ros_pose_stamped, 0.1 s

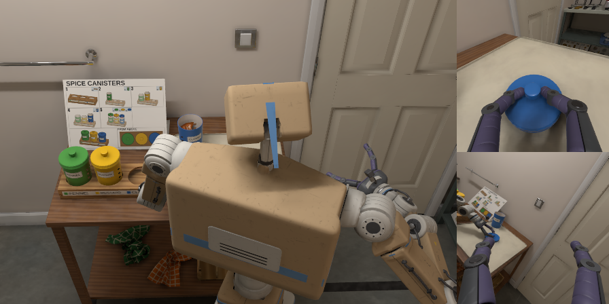R 357 -180 374, 66 75 -7, 70 -57 43, 126, tips 0 -74 146, 0 74 147. L 489 286 39, 74 -46 -50, -53 -85 0, 25, tips 0 20 147, 0 -21 147. Base. Camera -784 -208 1457, 67 25 -70, 37 -93 1
right_pose: {position: {x: 0.3565, y: -0.1798, z: 0.3740}, orientation: {x: -0.584, y: -0.440, z: -0.667, w: 0.138}}
right_gripper: {position: 0.1261}
right_thumb: {thumb_x: 0.0000, thumb_y: -0.0744, thumb_z: 0.1461}
right_index: {index_x: 0.0000, index_y: 0.0736, index_z: 0.1467}
left_pose: {position: {x: 0.4886, y: 0.2857, z: 0.0387}, orientation: {x: 0.832, y: -0.238, z: 0.482, w: 0.138}}
left_gripper: {position: 0.0246}
left_thumb: {thumb_x: 0.0000, thumb_y: 0.0205, thumb_z: 0.1467}
left_index: {index_x: 0.0000, index_y: -0.0207, index_z: 0.1474}
base: {forward: 0.0000, left: 0.0000, turn_left: 0.000}

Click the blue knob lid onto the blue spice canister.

left_pose: {position: {x: 0.4895, y: 0.2856, z: 0.0422}, orientation: {x: 0.832, y: -0.238, z: 0.482, w: 0.137}}
left_gripper: {position: 0.0077}
left_thumb: {thumb_x: 0.0000, thumb_y: 0.0066, thumb_z: 0.1412}
left_index: {index_x: 0.0000, index_y: 0.0003, index_z: 0.1384}
base: {forward: 0.0000, left: 0.0002, turn_left: 0.000}
